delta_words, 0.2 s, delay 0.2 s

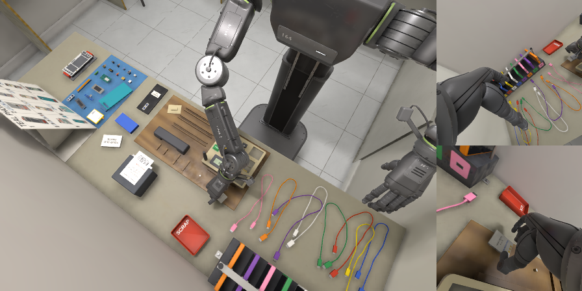R -23 888 140, 0 100 0, -70 0 -72, 29, tips 13 11 91, 13 68 91, 5 37 63, -8 34 56, -18 33 50. L 347 531 106, 0 100 0, 58 0 81, 81, tips 13 10 103, 18 -89 104, 3 -90 105, -11 -90 102, -24 -88 86. Base. Camera 1738, -3 93 36, 100 3 0

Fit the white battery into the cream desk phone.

R down 21 near 1 tipaway 0 close 5t500505500i500495501m500500500r500500500l500500500 L right 0 B500500500
